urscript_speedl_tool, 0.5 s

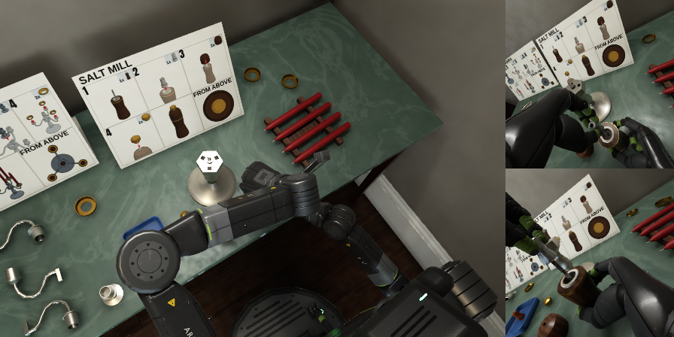R 75 994 351, -93 34 -17, -18 0 98, 38, tips 15 20 124, 24 72 125, 7 74 125, -10 43 56, -22 42 51. L 72 867 349, 6 100 8, 76 0 -64, 7, tips 15 -33 124, 24 -55 126, 7 -55 125, -10 -43 57, -22 -42 52. Base. Camera 1055, 5 91 41, 100 -6 0

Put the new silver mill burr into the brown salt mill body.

speedl(in_tool([0.000, 0.000, 0.001, 0.00, 0.00, 0.00]), a=5) # right
rq_move(193) # right
set_thumb([0.000, 0.000, 0.000]) # right
set_index([0.000, 0.000, 0.000]) # right
set_middle([0.000, 0.000, 0.000]) # right
set_ring([0.000, 0.000, 0.000]) # right
set_little([0.000, 0.000, 0.000]) # right
speedl(in_tool([0.001, 0.000, 0.005, -0.03, 0.01, 0.29]), a=5) # left
rq_move(255) # left
set_thumb([0.000, 0.000, 0.000]) # left
set_index([0.000, 0.000, 0.000]) # left
set_middle([0.000, 0.000, 0.000]) # left
set_ring([0.000, 0.000, 0.000]) # left
set_little([0.000, 0.000, 0.000]) # left
set_base([0.000, 0.000, 0.000])
